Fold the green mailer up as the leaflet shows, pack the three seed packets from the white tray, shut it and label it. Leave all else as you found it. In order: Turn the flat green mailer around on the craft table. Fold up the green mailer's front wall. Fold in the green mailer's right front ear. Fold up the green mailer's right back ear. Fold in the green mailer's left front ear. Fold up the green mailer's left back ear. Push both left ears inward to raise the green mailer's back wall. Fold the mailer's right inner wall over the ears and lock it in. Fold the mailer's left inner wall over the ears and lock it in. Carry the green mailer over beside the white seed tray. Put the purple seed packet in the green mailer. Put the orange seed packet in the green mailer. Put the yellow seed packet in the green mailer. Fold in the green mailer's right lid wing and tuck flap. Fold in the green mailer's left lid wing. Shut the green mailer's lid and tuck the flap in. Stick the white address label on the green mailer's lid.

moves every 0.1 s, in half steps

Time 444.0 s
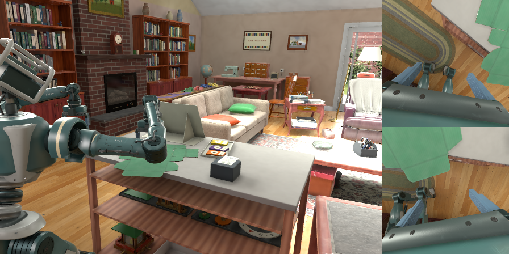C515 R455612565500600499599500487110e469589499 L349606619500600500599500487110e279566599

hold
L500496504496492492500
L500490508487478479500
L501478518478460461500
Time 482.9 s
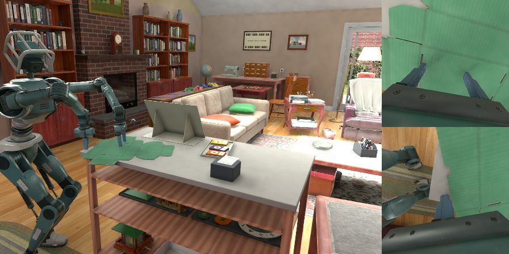C515 R341651666500600500600500496000e339553603 L393649691508600499496500400090e347560744

R500532500e507516512 L500534500
R500524500e504514506 L500524500
Re502508502 L500516502
L500516502
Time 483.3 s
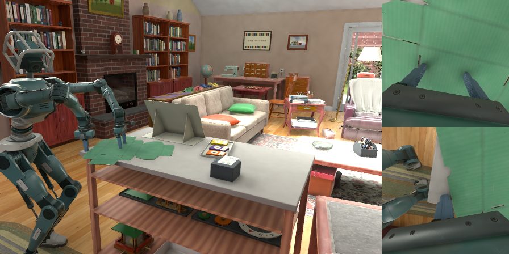C515 R341653666501600500600499496000e340555605 L393652691509600499496499400089e348563743

hold
hold
R496514496 L500524502
R490514493 L500530502
L500538502
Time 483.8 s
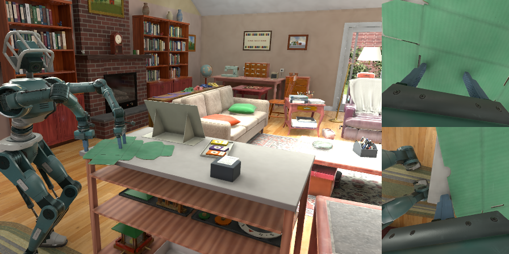C515 R341653666502600500600498496000e340555604 L393652691509600498496499400089e348563743

L500544502
Le502530498
hold
hold
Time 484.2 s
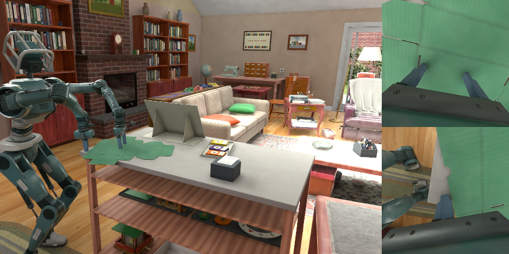C515 R341653666503600501600497496000e339555604 L393652691509600498496499400089e348564744

hold
R495508490
R501504488498502506500
R509502489
R518502493
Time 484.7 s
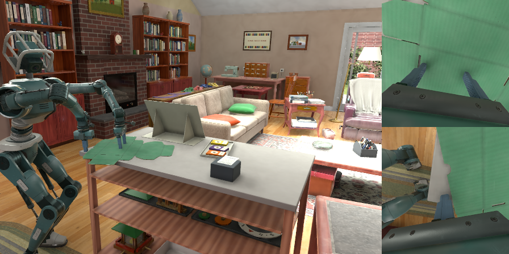C515 R340653665501600500600499495000e339555603 L393652691509600499496499400089e348564744

R518502497
R514502497
hold
hold
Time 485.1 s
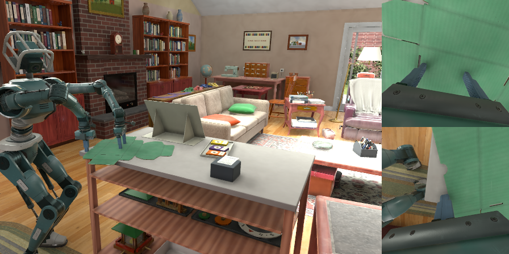C515 R342653665500600500600500495000e339556603 L393652691509600498496499400089e348564744

R514502499
R518502499
R520500499
R520494499
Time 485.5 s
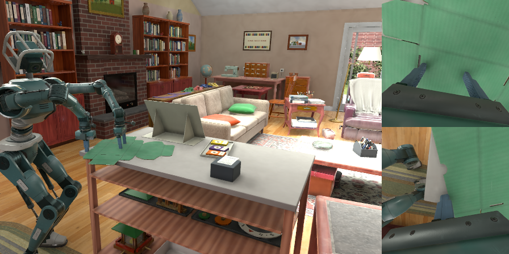C515 R342653664499600500600501495000e339556602 L393652690509600498496499400089e348564744

R518488501 L498546502
R518482501e496482500
R520480503502500494500
R522478503501500490500
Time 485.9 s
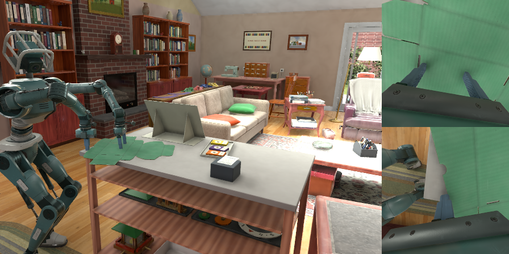C515 R343651664499600499600501495000e338553602 L394652690509600499496499400089e348564743

R522476503501502486500
R524474503501502482500
R524474505503500478500
R524476505505500474500
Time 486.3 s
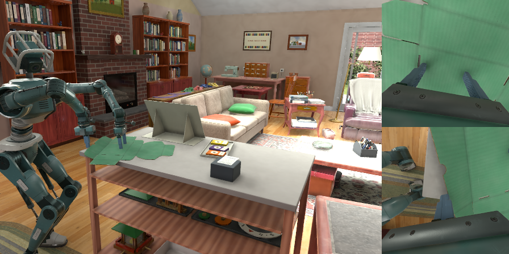C515 R345645664510599499599490494000e337549602 L394652690510600499496499400089e348564743

R526478503506500470500
R530482502508500466500
R536488502510502465500e494486498
R542492500512502467500
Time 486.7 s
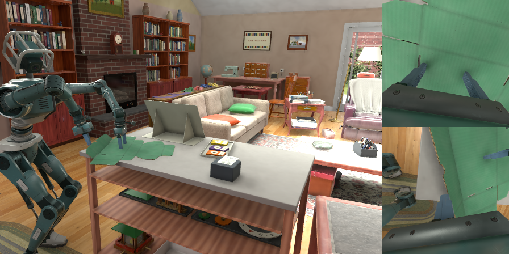C515 R348642664532595504595468493000e336545601 L394652690510600499496499400089e348564743

R550494499515502475500
R558498499517502487500
R558500497518500501500e489522451
R552496495519498509500e485526445
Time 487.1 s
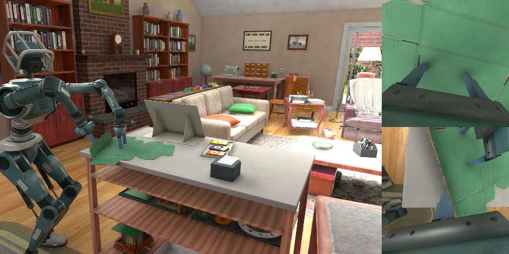C515 R357640664541590515591461488000e334547594 L394652690510600499496499400089e348564743

R550498495517498511500e485520453
R548502493513500509500
R546508494508500508500
R542512494502498508500e502516494
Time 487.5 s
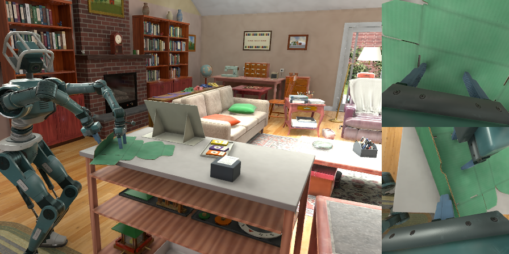C515 R364639664534591524594468486000e332550588 L394652690510600499496499400089e348564743

R538516494501498510500e504526492
R532518494501498510500e506526500
R522514495e504514502
Re502504504
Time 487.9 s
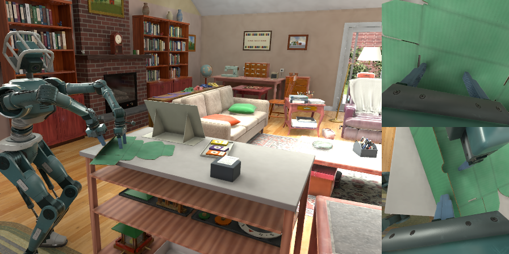C515 R370642663528592526596475488000e333554587 L394652690509600499496499400089e348564743

R508506496498502500500
hold
R506504496
R490496497498502494500
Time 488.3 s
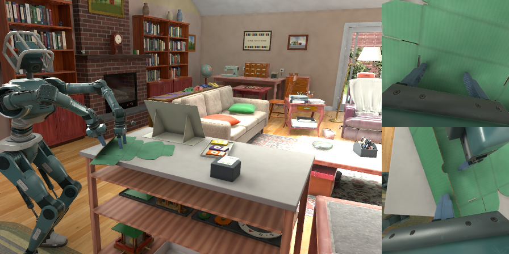C515 R370642663528593526596474488000e333554587 L394652690509600499496499400089e348564743

R472490496495504488500
R449494489489506485500
R439504479481506485500
R442514465478506493500
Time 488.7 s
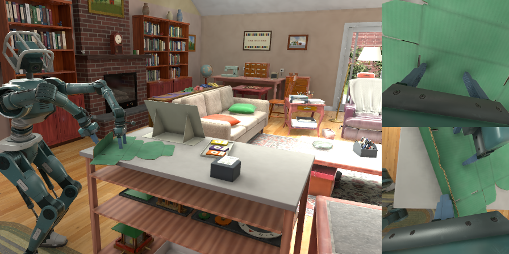C515 R360640661539591517592463487000e332552587 L394652690509600499496499400089e348564743

R453524454480506505500
R467528452485508521500
R477528453492510530500e488516473
R486526459494512536500e488522469
